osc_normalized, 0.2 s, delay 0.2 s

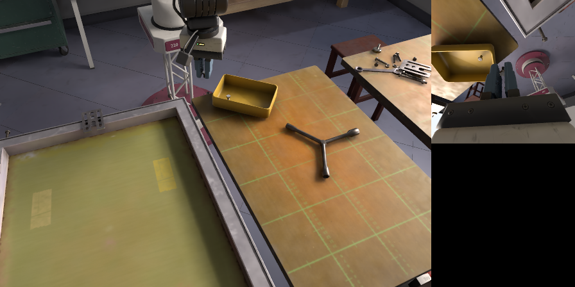R 872 -162 100, 1 0 -100, -55 -84 -1, 9. Camera 1507 -395 602, -61 25 -75, 38 92 0

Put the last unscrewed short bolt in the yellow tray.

[-0.001, 0.144, -0.003, 0.001, 0.005, -0.070, 0.86]
